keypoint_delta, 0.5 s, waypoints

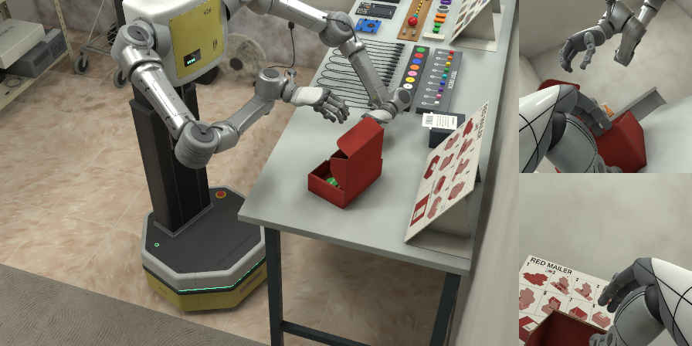R 185 1153 1528, 67 73 -14, 57 -63 -53, 38, tips 14 24 134, 25 78 135, 7 78 135, -11 78 131. L 271 1362 1648, -48 65 -59, 41 76 51, 52, tips 13 -17 134, 25 -85 135, 6 -85 135, -11 -85 132. Base. Camera 2240, -3 67 74, 100 4 0

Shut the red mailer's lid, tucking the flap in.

R543469470441524537454555525t500499500i500500501m500499500r500499500 L499504501497493494509516506t500500500i500500500m500518495r500500500 B500500500
